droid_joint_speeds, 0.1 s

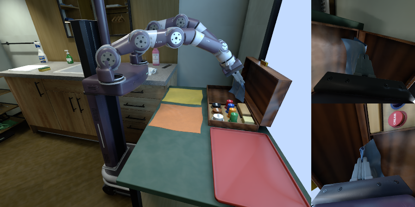R joints -29 67 9 36 -30 38 -40, 704 83 146, 62 -1 -78, -78 2 -62, 3. L joints 7 48 19 61 20 16 -116, 708 248 142, 61 -2 -79, 79 -2 61, 2. Torso joints 700. Base. Camera 453 -807 431, -25 86 -45, 97 26 -4

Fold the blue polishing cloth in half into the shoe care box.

[0.02, -0.06, 0.03, 0.05, 0.00, -0.02, -0.01, 0.94, 0.02, 0.05, -0.03, -0.06, -0.01, 0.05, 0.00, 1.00, 0.000, 0.000, 0.000, 0.00]
